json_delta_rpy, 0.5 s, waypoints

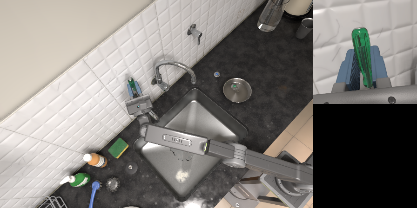R 683 245 1249, 86 -40 32, -43 -90 0, 19. Camera 290 356 1914, 37 -17 -91, -67 -73 -14

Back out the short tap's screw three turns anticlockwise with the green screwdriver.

{"arm": {"position": {"x": 2.1, "y": -0.2, "z": -14.4}, "rotation": {"roll": -1.1, "pitch": 1.8, "yaw": -0.3}, "grip": 0.00}}
